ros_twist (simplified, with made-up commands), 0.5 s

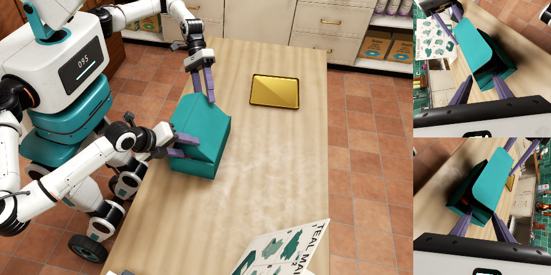R 510 -68 124, 40 62 -67, 64 33 69, 59. L 493 144 133, 40 -62 -67, -68 29 -67, 58. Base. Camera 793 -677 889, -23 64 -73, 94 34 -1

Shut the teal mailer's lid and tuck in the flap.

right_twist: {linear: {x: 0.022, y: -0.012, z: -0.015}, angular: {x: -0.28, y: -0.19, z: -0.26}}
right_gripper: {position: 0.058}
left_twist: {linear: {x: -0.040, y: -0.064, z: 0.157}, angular: {x: -0.11, y: 1.04, z: 0.42}}
left_gripper: {position: 0.071}
cmd_vel: {linear: {x: 0.000, y: 0.000}, angular: {z: 0.000}}
